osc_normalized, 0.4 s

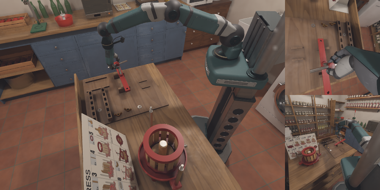R 694 75 189, -17 -58 -80, 22 77 -60, 13, tips 16 35 123, 25 65 125, 6 61 124. Base. Camera 330 877 774, 18 -68 -71, -98 -21 -5

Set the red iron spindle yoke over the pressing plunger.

[-0.008, 0.000, 0.000, 0.000, 0.000, 0.000, 1.00, 0.000, 0.000, 0.000, 0.000, 0.000, 0.000, 0.000, 0.000, 0.000, 0.000, 0.000, 0.000]
